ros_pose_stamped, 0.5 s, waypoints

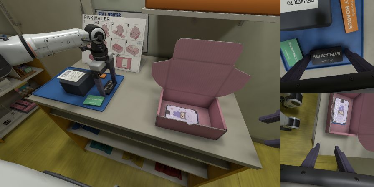R 368 -256 950, 25 18 -95, 97 0 25, 50. L 539 311 816, 0 0 -100, 100 2 0, 117. Base. Head 16 45. Camera 148 23 1218, 68 20 -71, 28 -96 0
right_pose: {position: {x: 0.3682, y: -0.2561, z: 0.9503}, orientation: {x: 0.691, y: 0.705, z: 0.154, w: 0.027}}
right_gripper: {position: 0.0498}
left_pose: {position: {x: 0.5395, y: 0.3111, z: 0.8160}, orientation: {x: 0.701, y: 0.713, z: -0.001, w: 0.001}}
left_gripper: {position: 0.1173}
base: {forward: 0.0000, left: 0.0000, turn_left: 0.000}
head: {pan: 0.281, tilt: 0.787}

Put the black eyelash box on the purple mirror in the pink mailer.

left_pose: {position: {x: 0.5394, y: 0.3112, z: 0.8331}, orientation: {x: 0.701, y: 0.713, z: -0.002, w: 0.000}}
left_gripper: {position: 0.0962}
base: {forward: 0.0000, left: 0.0001, turn_left: 0.000}
head: {pan: 0.278, tilt: 0.786}
